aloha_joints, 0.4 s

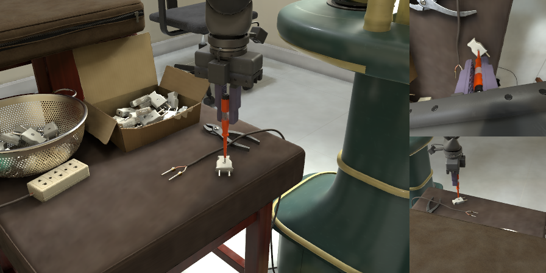R joints -75 41 14 128 -39 14 16, 84 382 112, 0 1 -100, -95 -30 0, 14. Torso joints 512. Camera -411 885 464, 65 -58 -49, -68 -74 -2
[-1.316, 0.723, 0.240, 2.228, -0.675, 0.252, 0.282, 0.12, 0.512]

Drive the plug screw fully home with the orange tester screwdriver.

[-1.315, 0.730, 0.239, 2.220, -0.676, 0.252, 0.281, 0.04, 0.512]
